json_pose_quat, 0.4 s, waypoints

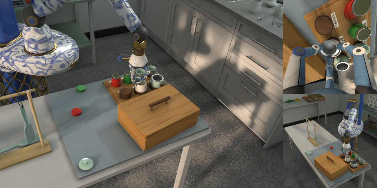R 549 127 134, 0 -1 -100, 0 100 -1, 41, tips 0 -29 146, 26 15 146, -24 13 146. Base. Camera 997 -916 979, -28 71 -64, 91 42 6
{"arm": {"position": [0.549, 0.127, 0.134], "rotation": [0.001, -0.002, -1.000, 0.003], "gripper": 0.041, "thumb": [0.000, -0.029, 0.146], "index": [0.026, 0.015, 0.146], "middle": [-0.024, 0.013, 0.146]}, "base": [0.000, 0.000, 0.000]}

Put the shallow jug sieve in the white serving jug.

{"arm": {"position": [0.566, 0.153, 0.131], "rotation": [-0.001, -0.001, -1.000, 0.000], "gripper": 0.026, "thumb": [0.000, -0.025, 0.144], "index": [0.020, 0.012, 0.144], "middle": [-0.017, 0.010, 0.143]}}
